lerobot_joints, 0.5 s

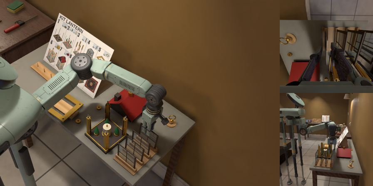R joints 6 106 88 85 74 94 7, 594 -427 143, 0 1 -100, -99 14 1, 26. Torso joints 618. Base. Camera -303 -812 1504, 59 30 -75, 54 -84 8
{"j1.pos": 5.6, "j2.pos": 106.2, "j3.pos": 88.0, "j4.pos": 84.5, "j5.pos": 73.7, "j6.pos": 93.7, "j7.pos": 7.4, "grip.pos": 22, "t1.pos": 617.6, "forward.pos": 0.0, "left.pos": 0.0, "turn_left.pos": 0.0}

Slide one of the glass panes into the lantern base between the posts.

{"j1.pos": 5.3, "j2.pos": 104.5, "j3.pos": 89.6, "j4.pos": 85.9, "j5.pos": 75.3, "j6.pos": 91.7, "j7.pos": 6.8, "grip.pos": 15, "t1.pos": 617.6, "forward.pos": 0.0, "left.pos": 0.0, "turn_left.pos": 0.0}
